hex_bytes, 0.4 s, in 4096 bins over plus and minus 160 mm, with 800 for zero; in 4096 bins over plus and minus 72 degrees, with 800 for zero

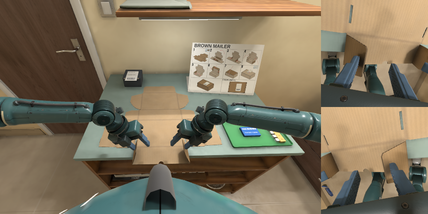R 78 481 272, -41 91 0, 91 41 1, 55. L -81 480 268, 41 91 1, 91 -41 1, 55. Base. Head 0 45. Camera 564, 0 71 71, 100 0 0

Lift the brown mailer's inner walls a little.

98DAEF5C36C78067FE80497650F5C19438018007F5800800800800800
